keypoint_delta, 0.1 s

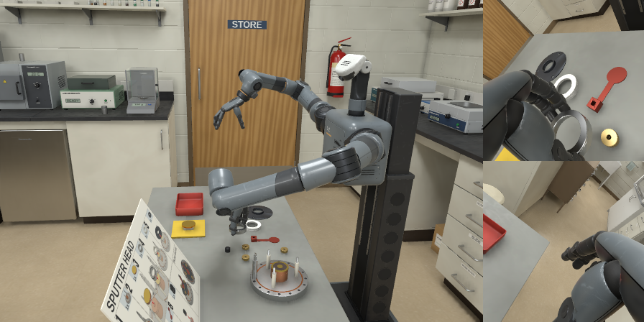R -48 391 1618, -1 100 1, -99 -1 -10, 96, tips 17 -13 122, 29 106 123, 6 107 125, -18 107 121. L -3 603 1084, -1 100 1, -35 1 -94, 51, tips 17 -10 123, 26 -78 125, 6 -77 124, -13 -42 57. Base. Camera 681, 1 33 95, 100 -2 0

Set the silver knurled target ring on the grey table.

R500500500501499501501499501 L480529535490500523510501478t501484498i499508499m500509498r500501500 B500500500
